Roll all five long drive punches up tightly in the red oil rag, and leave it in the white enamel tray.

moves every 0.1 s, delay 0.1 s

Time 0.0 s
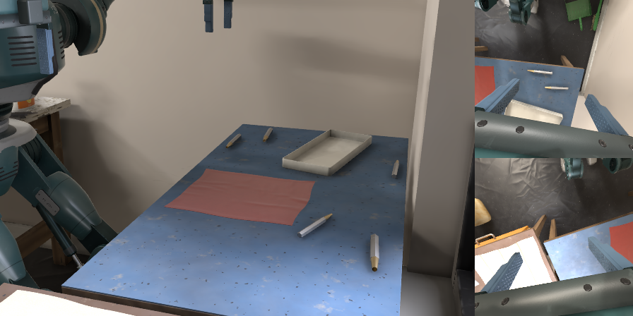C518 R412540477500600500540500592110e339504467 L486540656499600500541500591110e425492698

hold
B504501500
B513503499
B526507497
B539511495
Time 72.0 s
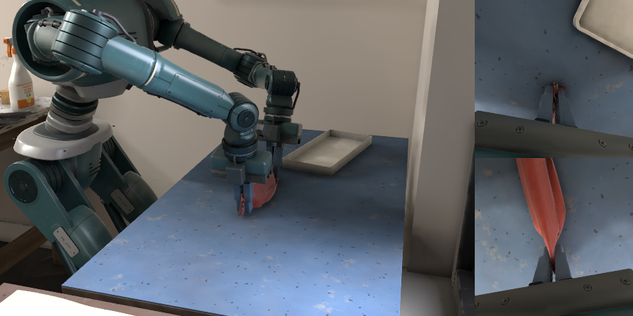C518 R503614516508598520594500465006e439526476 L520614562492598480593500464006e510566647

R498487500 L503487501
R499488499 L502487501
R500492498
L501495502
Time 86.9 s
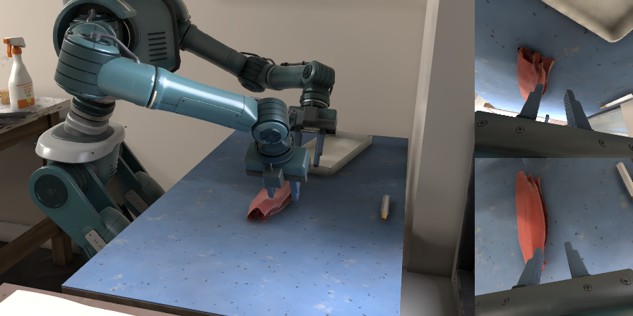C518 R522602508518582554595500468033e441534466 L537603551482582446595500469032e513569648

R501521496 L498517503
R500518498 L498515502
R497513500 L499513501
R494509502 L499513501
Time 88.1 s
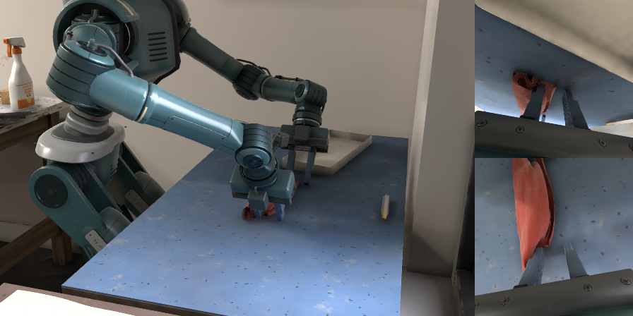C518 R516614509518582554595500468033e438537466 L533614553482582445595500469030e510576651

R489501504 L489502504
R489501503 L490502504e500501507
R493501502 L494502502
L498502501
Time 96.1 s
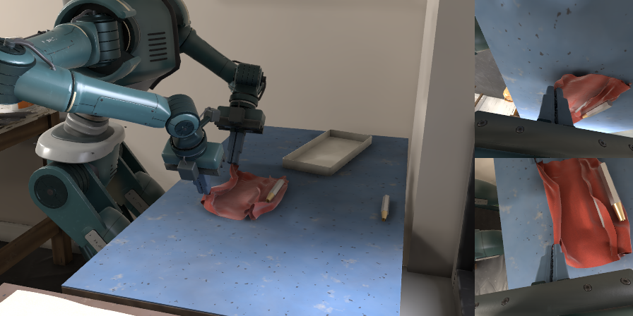C518 R483607524517585550595500468001e408536468 L496607566483585450595500468002e506579667

R487507502 L489508507
R488507502 L490508507
R490508502 L492507506
R493508501 L493507505
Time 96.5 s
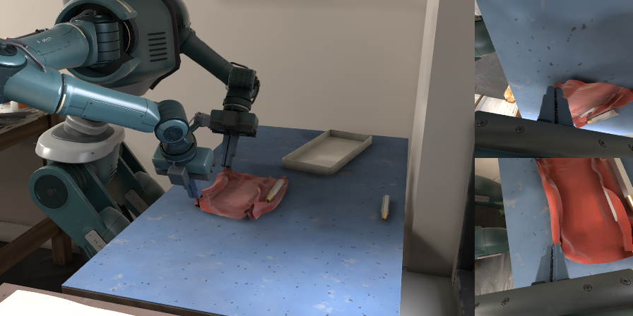C518 R478610525517585550595500468001e404536469 L492610569483585450595500469002e504581670

R494507500 L495508504
R495507500 L496507503
R497505500 L498504501
R499502500 L499502500
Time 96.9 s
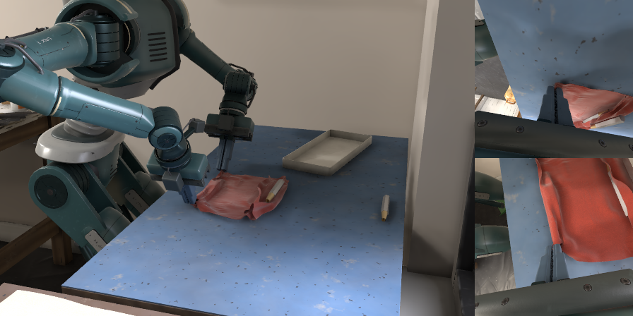C518 R475613525517585550595500468001e403536469 L490613570483585450595500468002e503583672

hold
hold
hold
R500499500 L500499500
R500495500 L500495500
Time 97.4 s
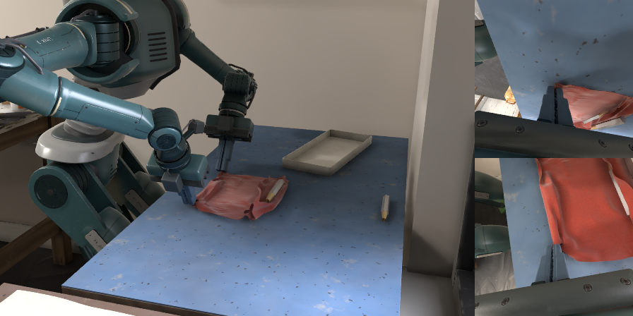C518 R475613525517585550595500468001e403536469 L490614570483585450595500468002e502583672

R499492501 L499491500
R499491501 L499490500
R499492501500500500517 L499492501500500500516
R499495500 L498495501
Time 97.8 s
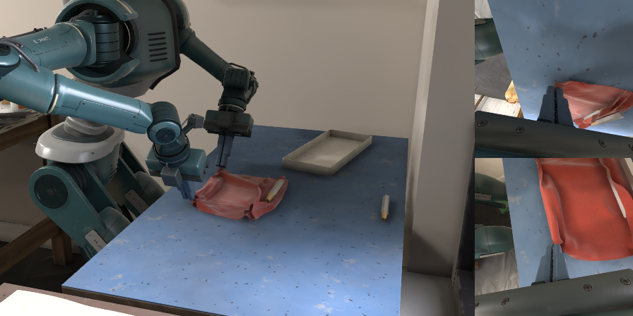C518 R475610525517585550595500468001e401536470 L490610570483585450595500468002e503582671

R498498501e497502502 L497498501
R495500502e494504503 L495500501
R493499503 L493499502
R495487502 L494490502
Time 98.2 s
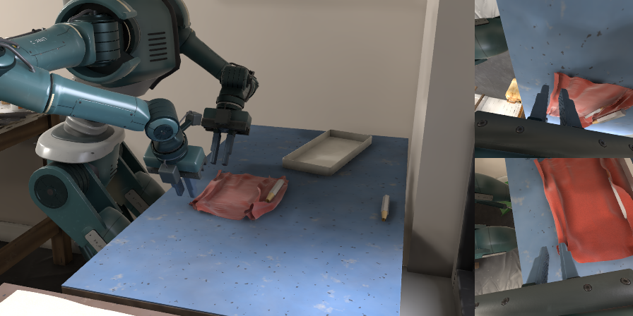C518 R473609526517585550595500468018e399536470 L488610571483585450595500468018e503582671

R502475502499500501512 L499479502500500500512
R520477504493500502500 L510477504499500500500
R538485508488499504500 L521482508
R552493511484499506500 L535491512499500501500
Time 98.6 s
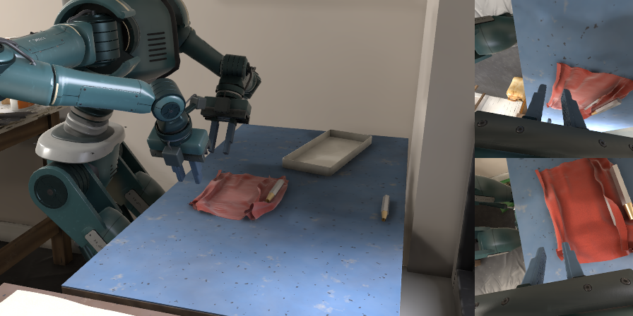C518 R477601527515588545595499468030e400536470 L489602572483584449595500469030e505580671

R557498511482500506500 L543497515498500501500
R561500512481500506500 L549500517
R565500513480500506500 L552500519498499500500
R561500512481500506500 L547500517498499500500
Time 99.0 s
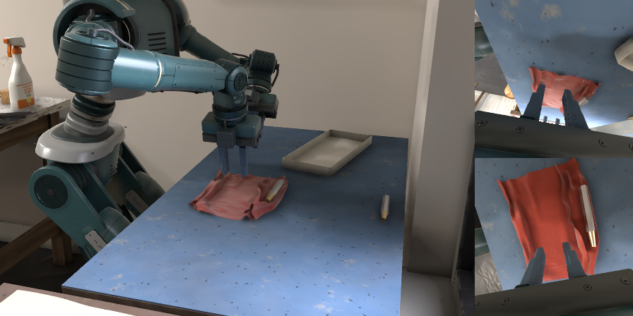C518 R502600532506598520595500469030e441533466 L508600579482583448595500468030e506575679

R551500511484500505500 L538501514498500500500
R533500507489500503500 L524500508
R515500503 L511500503
hold
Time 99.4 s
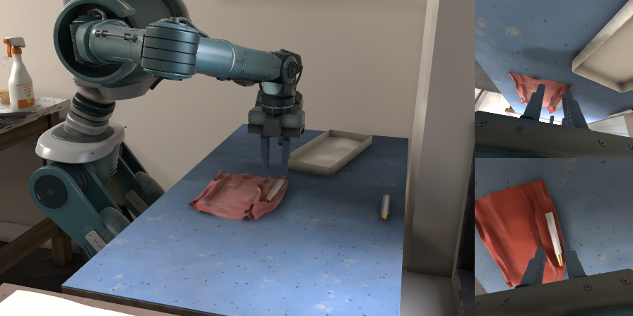C518 R520600536500600500595500469030e471530479 L521600584482582446595500468030e506572683

L499500500
hold
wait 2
R499501500 L499500500
hold
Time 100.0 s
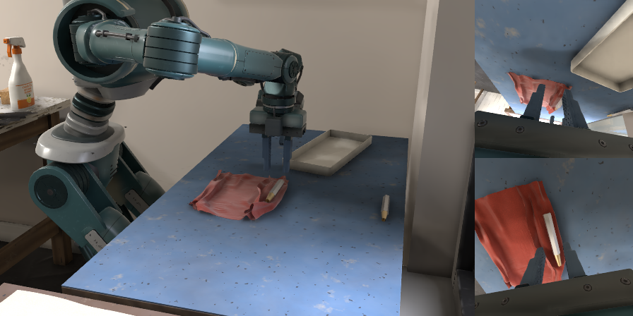C518 R520600536500600500595500469030e472530480 L521600584482582446595500469030e506572683

hold
hold
R500510497
R500519495
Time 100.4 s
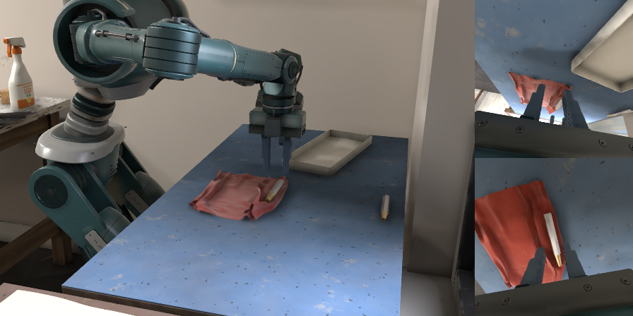C518 R520600536501600500595500469030e472530480 L521600584482582446595500469030e506572683

R500521496e502506501
R500518498e502504502
R500516500
R500514500
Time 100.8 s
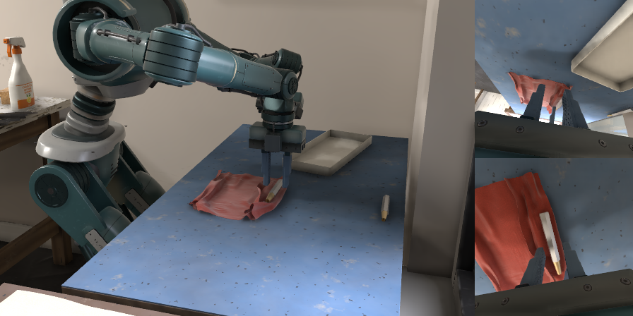C518 R520609535500600500595500469030e472532480 L521600584482582446595500469030e506572683

R500508500
hold
hold
R500499500500500500470
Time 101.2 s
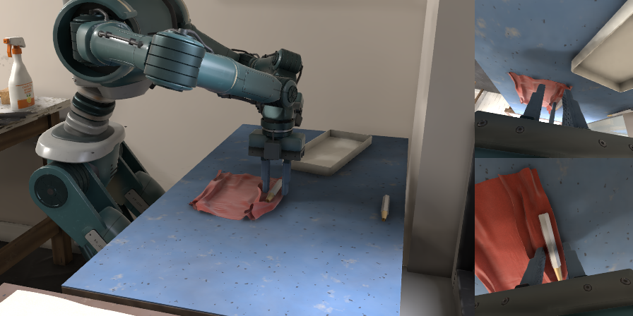C518 R520612535500600500595500469030e473534480 L521600584482582446595500469030e506572683

hold
hold
hold
hold
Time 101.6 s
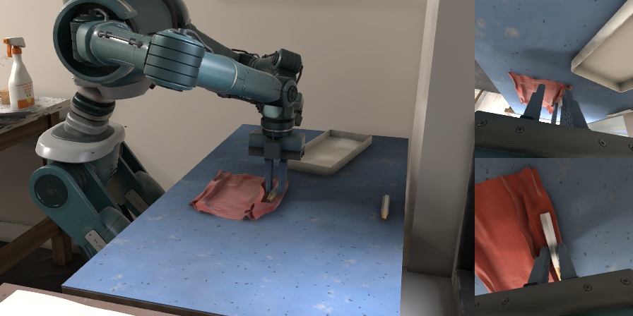C518 R520612535500600500595500469015e473534480 L521600584482582446595500469030e506572683

hold
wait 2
R501499500
hold
hold
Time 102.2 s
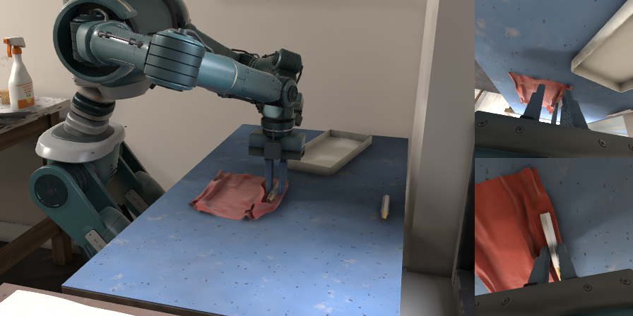C518 R520612535500600500595500469015e473534480 L521600584482582446595500469030e506572683

hold
hold
R500489500
R503480500
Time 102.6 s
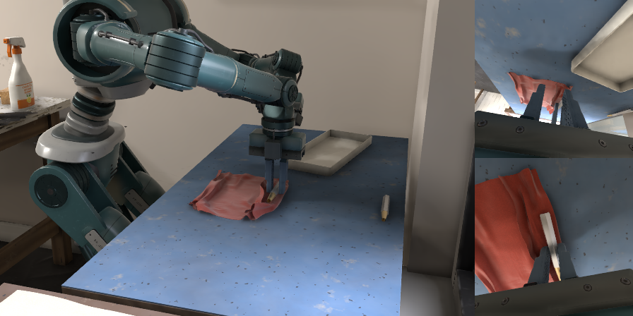C518 R520611535500600500595500469015e473534480 L521600584482582446595500469030e506572683

R513479497
R524486493
R537493489
R547498486
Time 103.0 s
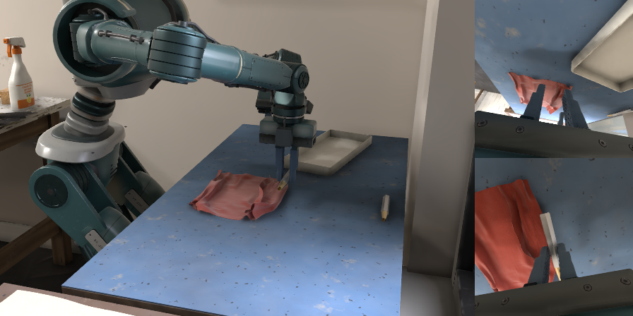C518 R527604533500600500595500469015e474531481 L521600584482582446595500469030e506572683

R551501485499499500500
R552501485
R551501485
R550501484
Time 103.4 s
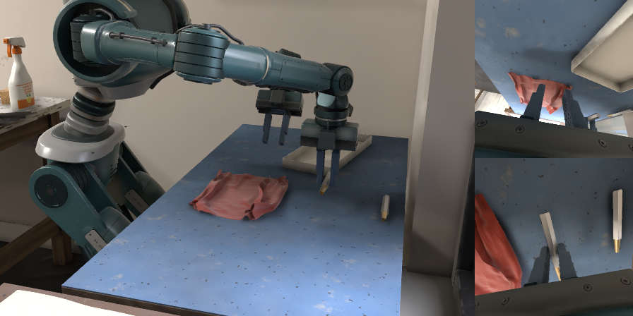C518 R548604527499600500595501469015e483533489 L521600584482582446595500469030e506572683

R547503486500499499500
R539507488
R524512493
R511515496
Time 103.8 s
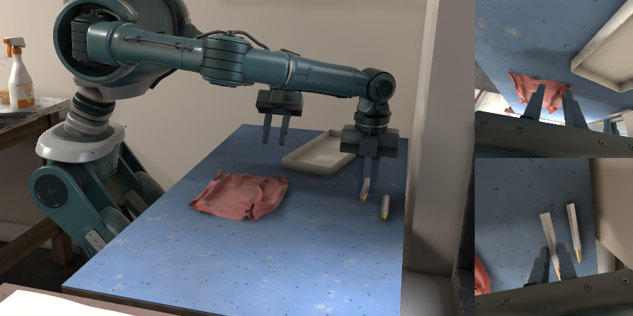C518 R566606522499600501595501470015e493537503 L521600584482582446595500469030e506572683

R503511498
R501504500
R500500500
hold
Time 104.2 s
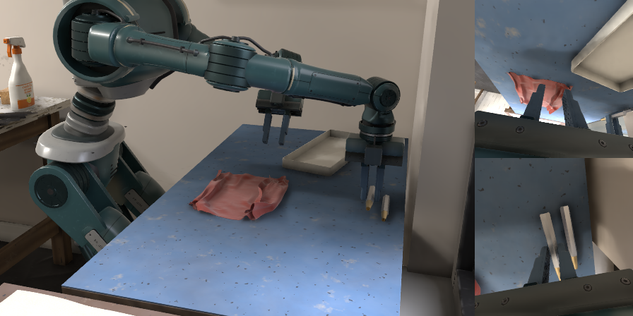C518 R568610522500600500595500470015e495540507 L521600584482582446595500469030e506572683

hold
hold
hold
R500505501
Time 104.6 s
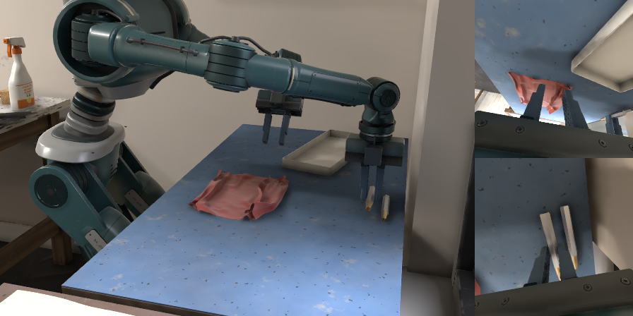C518 R568610522500600500595500470015e495540507 L521600584482582446595500469030e506572683

R501510501
R501512501500499500500
R501510501
R500506502
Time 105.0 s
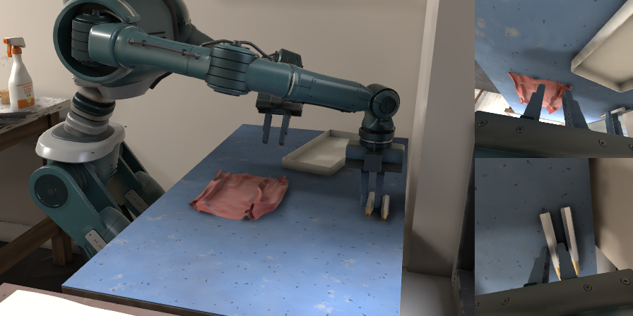C518 R568614522500600500596500471015e496542508 L521600584482582446595500469030e506572683

R500502501
hold
hold
R500501500
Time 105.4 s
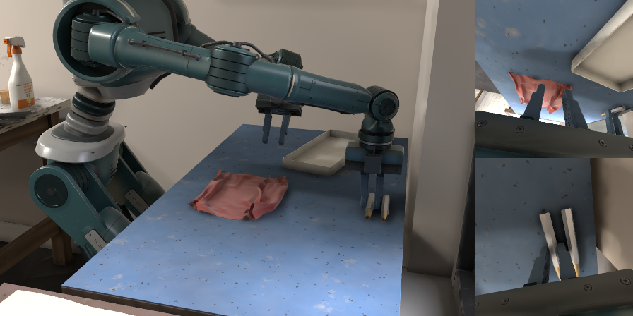C518 R568614522500600500596500471015e496543508 L521600584482582446595500469030e506572683

R500500500499500500510
R500500500499500500507
R500500500500500500500
hold
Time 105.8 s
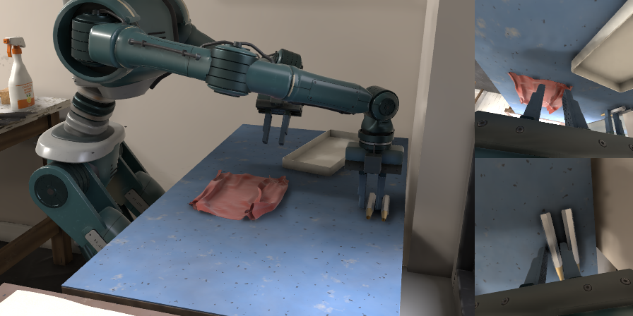C518 R568615522500600500596500471022e496543508 L521600584482582446595500469030e506572683

R500497500500500500508
R500486500
R499473500
R490467499503500499500e489477478
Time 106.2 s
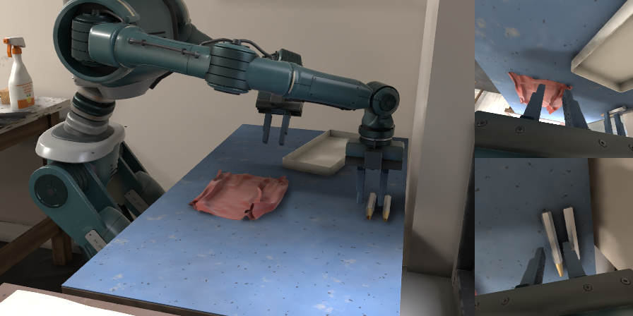C518 R568611522500600500596500471030e496541508 L521600584482582446595500469030e506572683

R477469498506500498500e479478463
R461482495510501497500
R448495495514501496500
R440503495516501496500 L498501492
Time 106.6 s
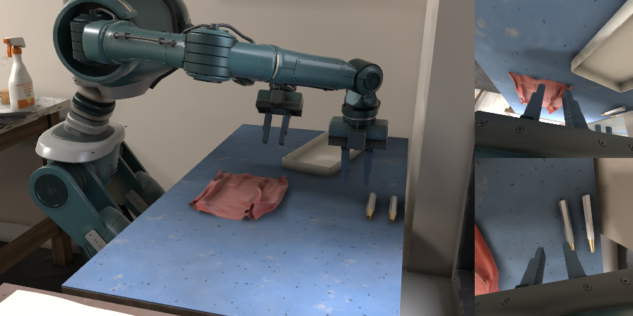C518 R556600521504599510596499471030e487534493 L521600584482582446595500468030e506572683

R436504496516500496500 L496503483
R435503495517500495500 L494504472
R435503495517501495500 L492505465
R435503495517501495500 L491505461
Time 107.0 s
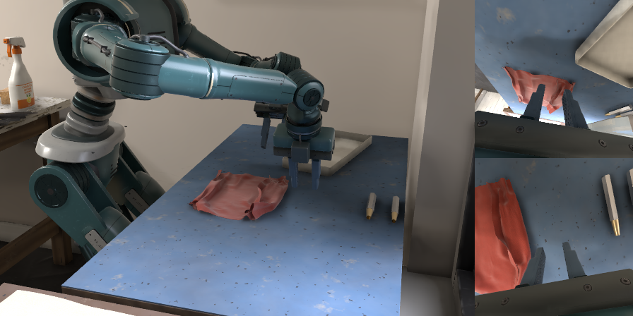C518 R530601518512594532595499470030e460536473 L519602575482582446595500468030e507573678

R435504495517500496500 L491505463
R446503495514500496500 L493504470
R459502496511500497500 L495503479
R475501498 L498502488
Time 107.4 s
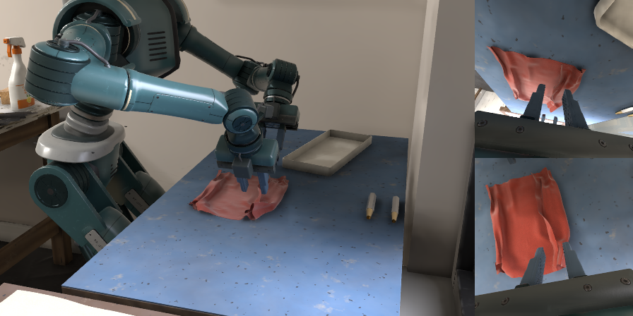C518 R506603516518584551595499469030e430536465 L516603561482582446595500468030e510575664

R490501499503500500500
R499500500
hold
R501500500499500500500 L500500500
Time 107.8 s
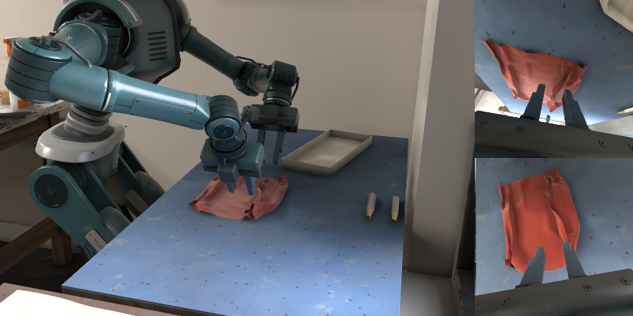C518 R502603516518582555595500469030e423535465 L516604559482582446595500469030e510575661

R505506501495500502500 L501505498506500498500
R511512503489500504500 L504512495514500496500
R514515503486500505500 L505515493516500495500
R513514503487500504500 L504515494514500495500
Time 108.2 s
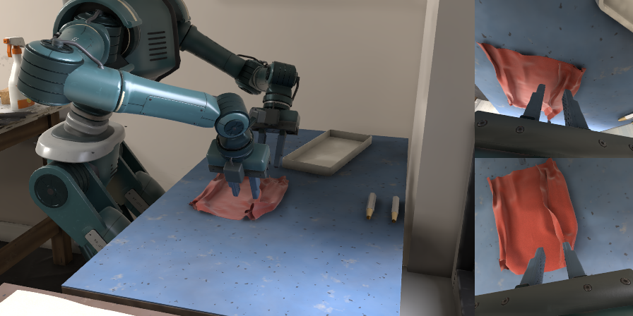C518 R505606516515588546595500469030e427536465 L517607558485589456595500469030e511573657

R508513502491500503500 L503514497510500496500
R504513501495500502500 L502513499505500498500
R501513500e506500500 L500512500502500500500
R500511500e504498500 L500511500
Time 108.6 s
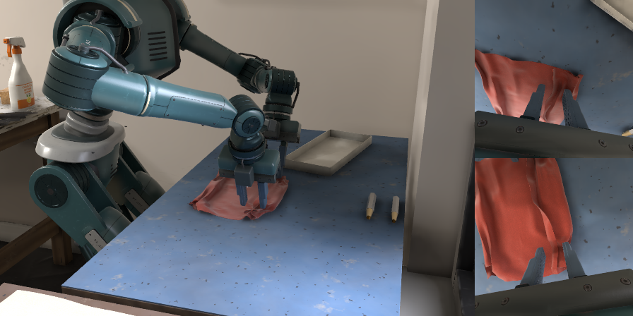C518 R508612517511593536595500469030e436539466 L518613557489594467595500469030e512571649

R503507498 L503507499
R507503497500500500470 L507503497500500500470
R509501497 L509500496
R509500498 L509500497
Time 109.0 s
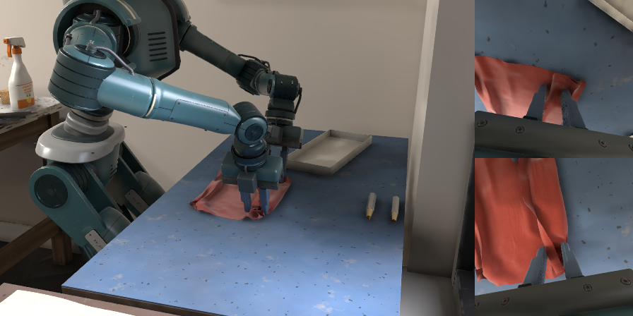C518 R510614516512593536595500469021e439538466 L520615556489594468595500469021e512571648

R506500498 L506500498
hold
hold
hold
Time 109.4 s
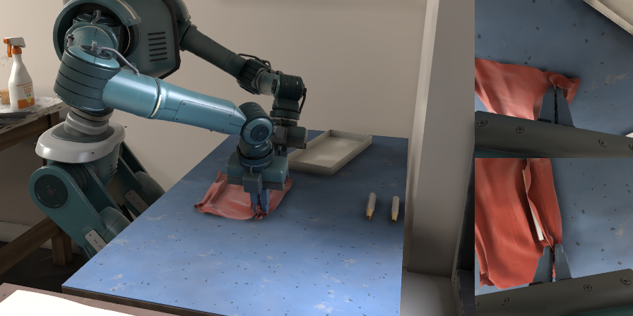C518 R512614516511593536595500469006e441539467 L522615555489594468595500469002e512571647

R500499500500500500510
R499498500
R499496500
R499495501
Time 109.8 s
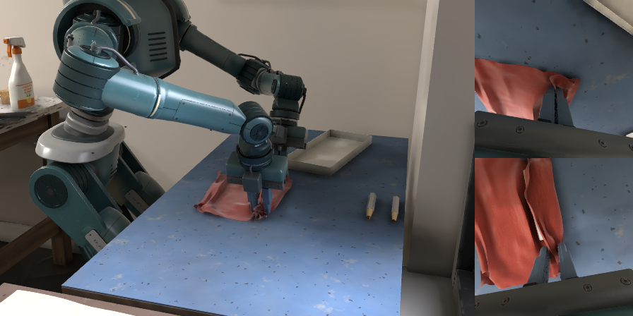C518 R512614516511593536595500469016e440539466 L522615555489594468595500469002e512571647

R499495501
R500495502500500500492
R501497502500500500492
R502499501500500500484
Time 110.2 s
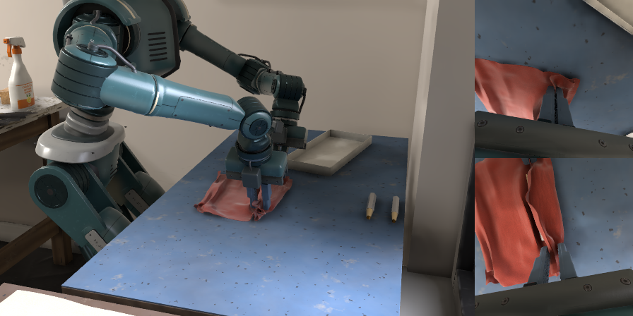C518 R511611516512593536595500469011e440538466 L522615555489594468595500469002e512571647

hold
hold
hold
hold
